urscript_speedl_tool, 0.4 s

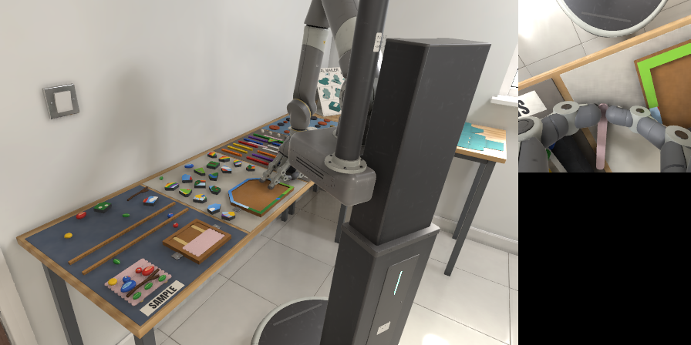R 150 600 1140, -5 100 -3, -84 -6 -54, 5, tips 0 -16 158, 30 117 163, 0 12 160, -30 115 165. Base. Camera 1414, 2 45 89, 100 -4 0

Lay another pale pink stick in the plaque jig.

speedl(in_tool([0.000, 0.000, -0.006, 0.00, 0.00, 0.00]), a=5)
rq_move(253)
set_thumb([0.000, 0.000, 0.000])
set_index([0.000, -0.003, 0.000])
set_middle([0.000, 0.000, 0.000])
set_ring([0.000, 0.000, 0.000])
set_base([0.000, 0.000, 0.000])
